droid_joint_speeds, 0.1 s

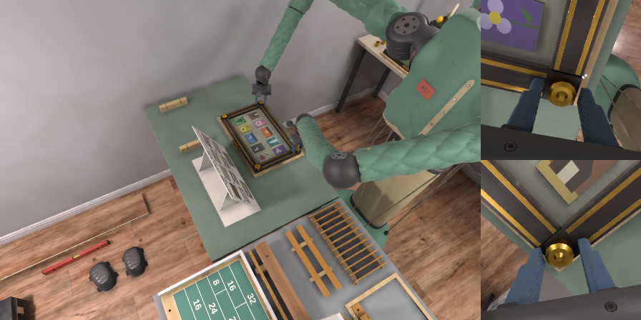R joints 58 95 -110 104 75 -38 136, 365 -742 50, 0 0 -100, 87 -50 0, 39. L joints 76 -18 -126 94 72 -60 -148, 369 -346 50, 0 0 -100, -100 -1 0, 39. Torso joints 939. Base. Camera 1063 297 1267, -27 -49 -83, -88 47 1

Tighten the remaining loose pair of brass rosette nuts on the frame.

[-0.13, -0.01, 0.12, -0.02, 0.03, 0.01, -2.08, 0.65, -0.23, 0.13, 0.21, -0.01, -0.19, -0.27, 1.92, 0.64, 0.001, 0.000, 0.000, 0.00]
